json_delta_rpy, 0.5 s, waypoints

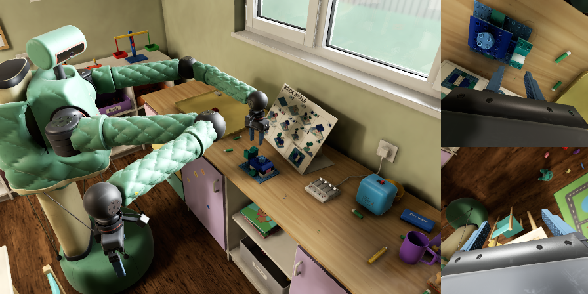R 259 -763 958, 0 0 -100, 0 -100 0, 110. L 859 -185 846, 0 0 -100, -50 86 0, 43. Camera 420 -1374 1712, 18 79 -58, 97 -24 -3

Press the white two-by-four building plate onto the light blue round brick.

{"right": {"position": {"x": 0.4, "y": -0.9, "z": 0.2}}, "left": {"position": {"x": 0.0, "y": 199.9, "z": 9.9}, "rotation": {"roll": 0.1, "pitch": 0.2, "yaw": 20.2}}}
